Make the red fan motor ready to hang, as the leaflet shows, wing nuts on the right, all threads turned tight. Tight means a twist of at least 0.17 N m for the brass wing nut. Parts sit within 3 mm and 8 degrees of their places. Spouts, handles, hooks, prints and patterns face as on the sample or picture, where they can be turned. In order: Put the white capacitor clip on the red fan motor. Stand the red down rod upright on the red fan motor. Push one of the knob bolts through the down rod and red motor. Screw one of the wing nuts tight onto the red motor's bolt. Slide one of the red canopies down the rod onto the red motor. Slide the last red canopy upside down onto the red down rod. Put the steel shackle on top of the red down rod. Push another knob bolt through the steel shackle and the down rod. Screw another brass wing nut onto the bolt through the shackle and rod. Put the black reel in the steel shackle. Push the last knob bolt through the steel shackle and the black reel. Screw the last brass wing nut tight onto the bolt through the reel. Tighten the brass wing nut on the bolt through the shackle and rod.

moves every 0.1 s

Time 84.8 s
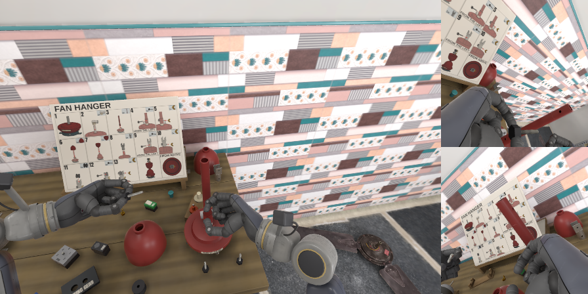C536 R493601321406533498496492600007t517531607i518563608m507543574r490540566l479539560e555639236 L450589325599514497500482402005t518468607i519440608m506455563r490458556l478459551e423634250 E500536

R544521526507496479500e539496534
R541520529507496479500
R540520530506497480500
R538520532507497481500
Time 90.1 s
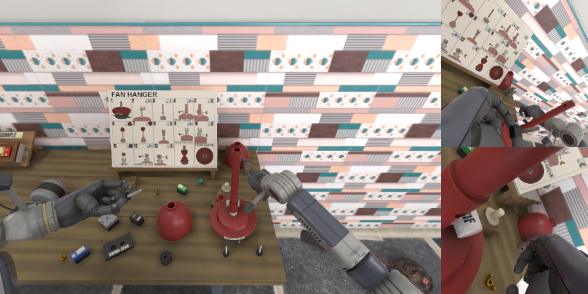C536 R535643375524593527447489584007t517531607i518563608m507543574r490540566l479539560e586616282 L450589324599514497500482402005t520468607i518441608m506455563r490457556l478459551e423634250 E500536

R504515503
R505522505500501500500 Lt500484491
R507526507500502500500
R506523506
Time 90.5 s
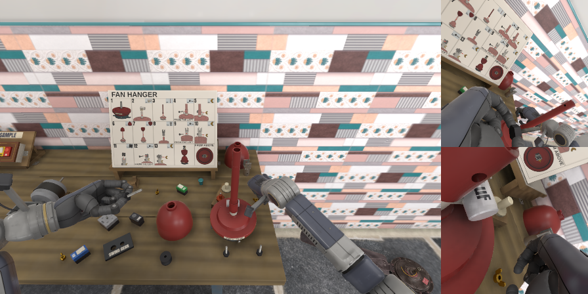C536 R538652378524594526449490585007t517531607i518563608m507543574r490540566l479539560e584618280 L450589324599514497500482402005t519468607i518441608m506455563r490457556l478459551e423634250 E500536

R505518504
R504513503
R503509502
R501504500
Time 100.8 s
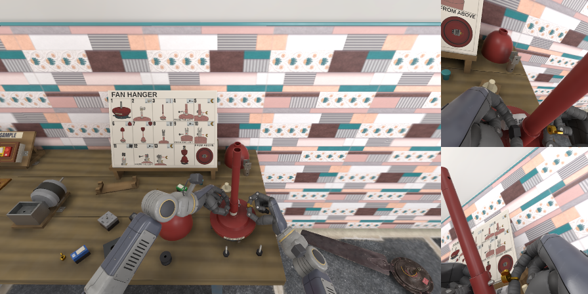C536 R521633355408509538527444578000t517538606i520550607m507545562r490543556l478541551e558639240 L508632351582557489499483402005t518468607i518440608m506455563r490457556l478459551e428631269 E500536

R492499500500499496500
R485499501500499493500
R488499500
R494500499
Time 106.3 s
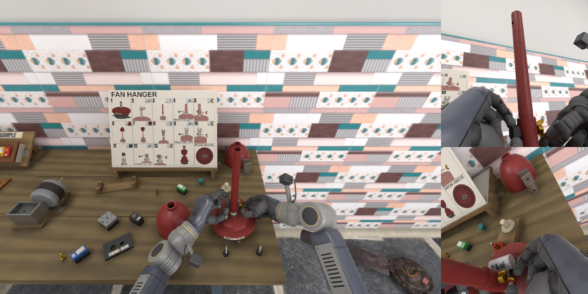C536 R516635351410543502521541589008t518529606i518562608m507544566r490543559l478540553e571635255 L508631353582533547500582443005t517468607i518440608m506455563r490457556l478459551e440638243 E500536

Rt499502500m499500506r500497505l501498504
Rm499500506r500497504l501499504
R502500499i500499500r500498503l501499504
R506500499m500500502r500500502l500501503 L500499499
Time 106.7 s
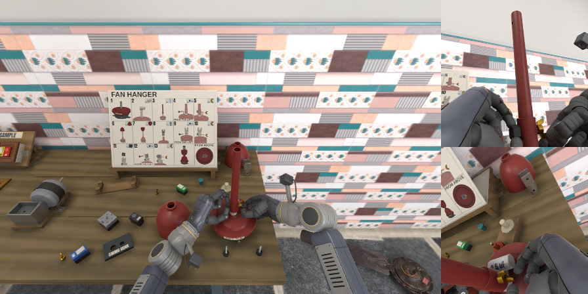C536 R517635350410543502521541589006t517532606i518563608m506544572r490540563l479539558e571635255 L508631353582533547500582443005t517468607i518440608m506455563r490457556l478459551e440638243 E500536

R508498500505496498500m500500502r500500502l500500501 L500499499495501500500
R506494501514490494500l500500501 L500499499488501501500
R504491501521486491500r500500502 L500499499483500501500e499500499
R502490500522485490500 L500499499482500500500
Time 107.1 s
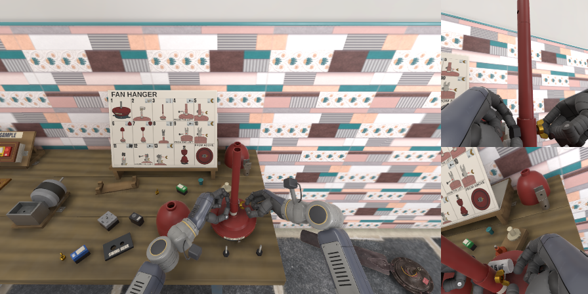C536 R520633351415552498509518598006t517532606i518562608m506544574r490540566l478539559e572634255 L508631353582542539499570428005t517468607i518440608m506455563r490457556l478459551e440638243 E500536

R503492500522488491500 L500499499482500499500
R503496500523493495500e495504487 L499499499482500500500e494499507
R502499499524496499500e490506480 L499499499481500500500
R501499499524497500500 L500500499481499500500e500499510
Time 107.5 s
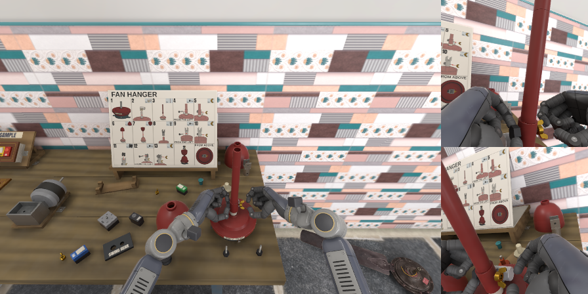C536 R521632352418557509499482598006t517532606i518562608m506544574r490540566l478539560e570636250 L508631352582551526498547412005t517468607i518440608m506455563r490457556l478459551e437638246 E500536

R501500499525497500500 L500500499481499500500
R500500499529496500500 L500500499477500500500e498497520
R500500499533495500500 L499500499474500500500
R499500499535496500500 L499500499473500500500
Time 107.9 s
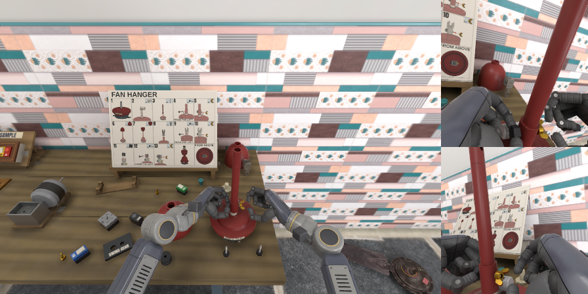C536 R521632352417548528493441581006t517532606i518562608m506544574r490540566l478539560e563638243 L508632352582557507499513401005t517468607i518440608m506455563r490457556l478459551e437637254 E500536

R497499499536496500500 L499500500472500500500
R495499499536496500500 L500499499472500500500
R497499500527497500500 L500499499480500500500
R499498500512499500500
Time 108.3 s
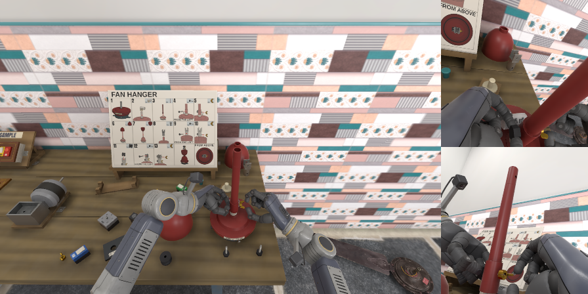C536 R520631353415533542490413548006t517532606i518562608m506544574r490540566l478539560e563638245 L508632351581557487499480402005t517468607i518440608m506455563r490457556l478459551e433632267 E500536

L500499499498500500500
hold
Ri500499500
R495500500t500505500i500495500 Lt500487493i503515490
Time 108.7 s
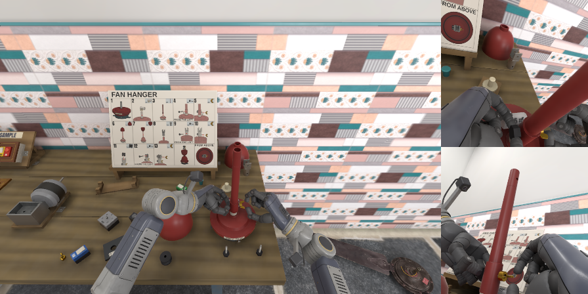C536 R520631353415532542490412547006t517532606i518562608m506544574r490540566l478539560e563638245 L508632351581557487499479402005t517468607i518440608m506455563r490457556l478459551e433632268 E500536

R487499500 L500500499t500488494i503514491
R486499499
Rt500501500i500499500 Lt501489495i501513492
R497500498492501500500t501500499i501496498m500500499r500501499l501500499 L501500498505500500500
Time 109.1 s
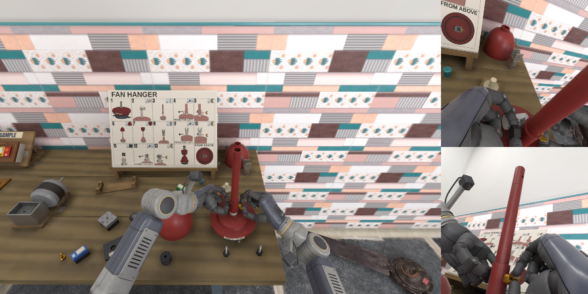C536 R516631353415533542490413549000t516536606i518558608m506544574r490540566l478539560e562638245 L507632352582557488500480402005t517468607i523441608m506455563r490457556l478459551e433632268 E500536

R497500498478502500500m500500498r500501498l501501498 L502500497513500500500i499512492
R497500498469503500500t502501499i501495498m500500497r500500497 L502499497518501500500t502490495i497511493
R498500498467504500500m500500497r500500497l500500498 L502499497519501500500
R499500498467504500500l500500498e511498503 L501500497519500500500
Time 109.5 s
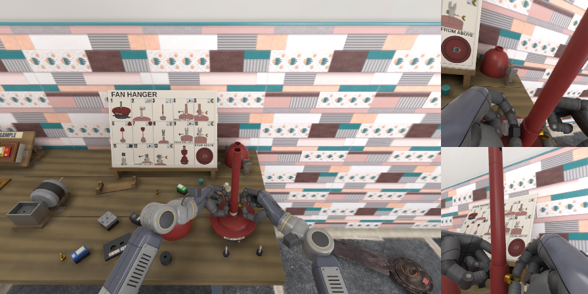C536 R515632353417548527494443582000t516536605i519557607m506544571r490540563l479539557e561638242 L507632352582558502499505400005t517467606i521440608m506455563r490457556l478459551e435635260 E500536

R499499498468504500500t501502500r500501498 L501500497518500500500
R499499498467505500500m500500499e514497517 L502500498519500500500
R499500498464506500500i500496499 L502500497521501500500
R499500498461507500500e519490533 L502499497522501500500
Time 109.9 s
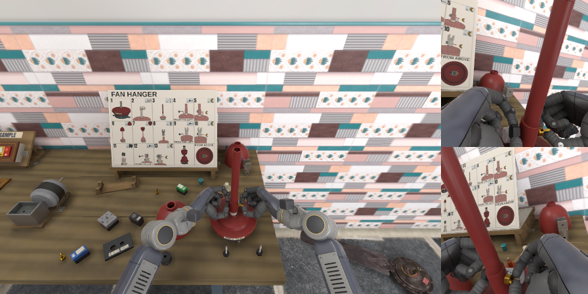C536 R516632352418556509500484599000t516537604i519556608m506544570r490541562l479540556e568636249 L507631352582555516499530405005t517467606i521440608m506455563r490457556l478459551e438638250 E500536

R499500498461508500500m500500499 L502500497522500500500e503501483
R499499498466510501500t502502500i501496498r500500499l500500499 L502500497519500500500t502491496
R499499497470512502500m500500499 L502500497517500500500
R499500497472512502500m500500499r500500498l500501499 L502500497516500500500
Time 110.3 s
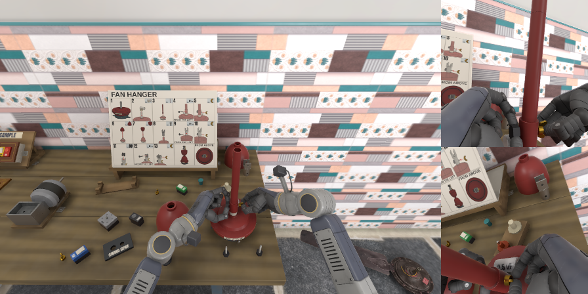C536 R516632351415552491515540590000t516539604i519555608m506544569r490541561l479540555e575632262 L507631353582547533499559419005t518467606i521440608m506455563r490457556l478459551e440638244 E500536

R499499498472511502500m500500498r500501498l500501498 L502500498516500500500
R499499498469509504500m500500497r500501498 L502500497518500500500
R498499499467508505500t501499501i500498499m500500498 L502500497519500500500
R498499499468507505500m500500501l501500500e505482529 L502500498518500500500
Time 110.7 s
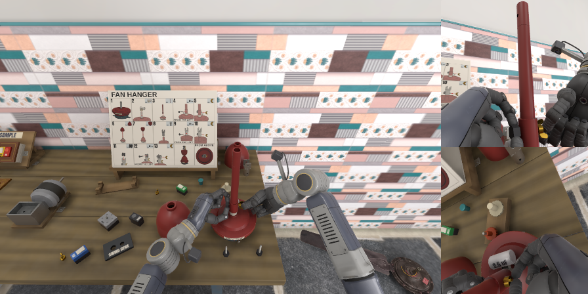C536 R515632350410540481521577560000t516539604i519555608m506544566r490542559l478541553e577626274 L507631353582536544500578437005t518468607i521440608m506455563r490457556l478459551e442639242 E500536

R498499499480504503500t502498502i500499500r500499502l501500501 L501500498512500500500
R499499499493501501500m500500503l501499502
Rt502498502m500500503r500499503l500499503
Rm500500503
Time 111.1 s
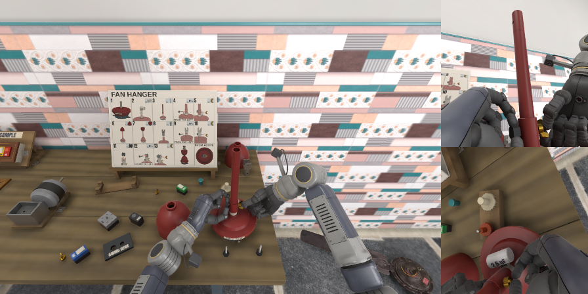C536 R515631350409535478521584550000t516538604i519555608m506543569r490541562l479540556e578623278 L507631353582533547500582443005t518468607i521440608m506455563r490457556l478459551e442639242 E500536

Rr500500502l500500502
Ri500501500m500500502 Lt503487494i500515491
R500499499t501496502i499503500m500500502r500500502l500500502 Lt503486493i500516490
R502499499506499499500t501494502i499506500m500500502r500500502 L502500498497501501500
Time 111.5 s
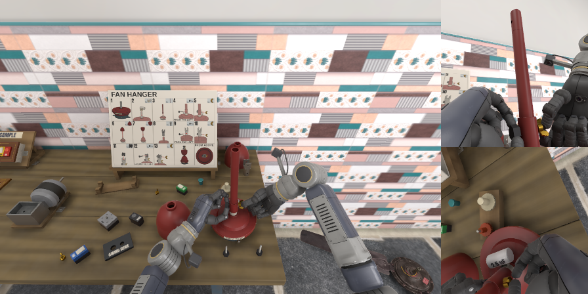C536 R516631350409535478521584550000t517538605i519556608m506543571r490541563l479540557e578623278 L507631353582533547500582442005t519468607i519440608m506455563r490457556l478459551e442639242 E500536

R505499499520495497500t500494503i499507500m500500502l500500502 L502499498489501501500
R508499499530492495500t500494502m500500502r500500502 L502499498483500500500
R509499499533492494500 L500499499481500500500
R508500499534492495500t501499500 L500499499481500500500
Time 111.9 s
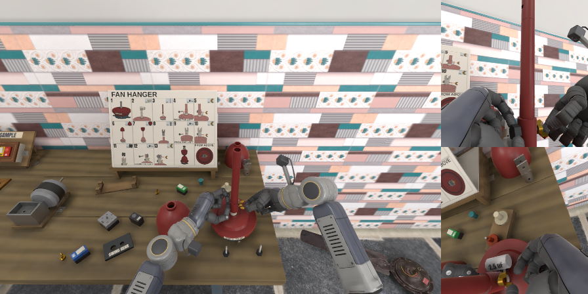C536 R519632351414548486519557580006t517531607i518562608m506543574r490541566l478540559e577628269 L508631353582543538499567426005t520468607i519440608m506455563r490457556l478459551e441638243 E500536

R505500499534490497500 L500499499481500500500e497499507
R502500500534488497500t500501499 L500499499481500500500
R502500500534488497500 L500500499481500500500
R501499499534490498500 L499500499481499500500
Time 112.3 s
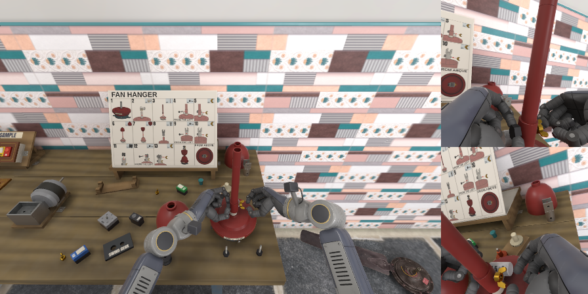C536 R521632351418557501503502600006t517532606i518562608m506543574r490541566l478540559e571635255 L508632352582553522498540408005t520468607i519440608m506455563r490457556l478459551e439638246 E500536

R501499499534493499500 L499499499480499500500
R500500499534494500500 L499499500480500500500
R499500499534495500500 L500499500481500500500
R499500499534496499500 L500500499481500500500
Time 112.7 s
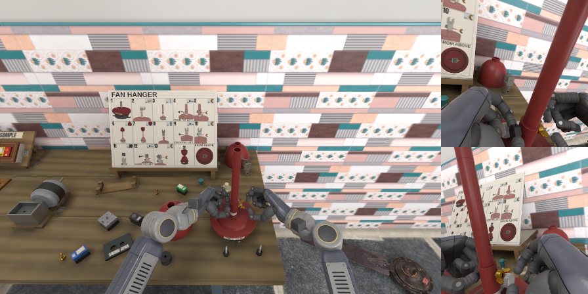C536 R521632352417552520496458591006t517532606i518562608m506543574r490541566l478540559e562638244 L508632352582557508499515401005t520468607i519440608m506455563r490457556l478459551e436637255 E500536

R498500499534496499500 L499499499481500500500
R496500499534495500500 L499499500481500500500
R496500500535496500500 L500500500481500500500
R498499500529497500500 L500499499485500500500
